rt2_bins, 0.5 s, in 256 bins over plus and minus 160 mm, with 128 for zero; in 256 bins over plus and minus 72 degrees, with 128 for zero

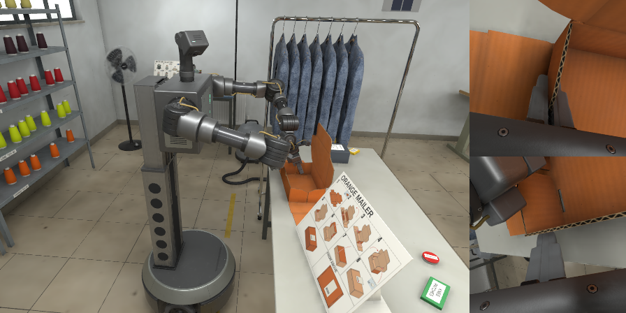R 491 95 63, 33 60 -73, 5 -78 -62, 0. L 610 123 23, 44 3 -90, 7 -100 0, 3. Base. Camera 377 -1264 795, -8 89 -45, 99 10 2

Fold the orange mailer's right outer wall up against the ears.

0 108 62 131 123 125 128 255 129 128 130 128 128 128 255 128 128 128
